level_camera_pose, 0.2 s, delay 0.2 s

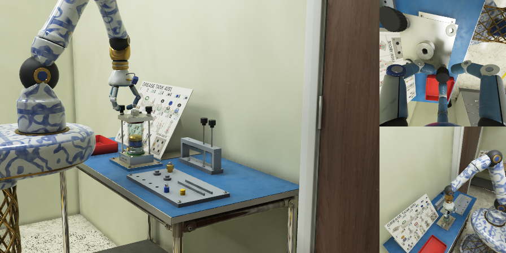R -251 280 1811, 0 100 -1, -98 0 -20, 34, tips 0 -25 132, 22 13 133, -22 13 133. Base. Camera 472, 0 19 98, 100 0 0
R437570703500600499402500480034t500500500i500500500m500500500 B500500500

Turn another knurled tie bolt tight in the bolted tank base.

R437570703500600499411500454035t500499500m500501500
